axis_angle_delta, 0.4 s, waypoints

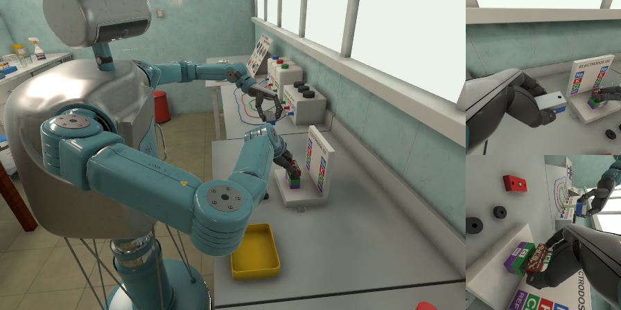R 562 -17 93, 64 0 -77, 0 100 0, 39, tips 15 10 125, 15 85 125, 6 44 68. L 533 207 166, 0 -64 -77, -100 0 0, 25, tips 15 -26 124, 21 -66 126, 4 -67 125. Base. Camera 351 -695 561, 4 86 -51, 100 -8 -6

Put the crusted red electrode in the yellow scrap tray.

right position: -0.1 -0.3 5.6; gripper: 2.5; thumb: 0.1 1.7 -0.2; index: 0.2 -1.8 -0.2; middle: 0.0 0.0 -0.4
left position: 0.0 0.0 0.1; gripper: 1.0; thumb: 0.2 -1.6 -0.5; index: -0.1 1.2 -0.3; middle: 0.0 0.5 -0.1
base: 0.0 0.0 0.0
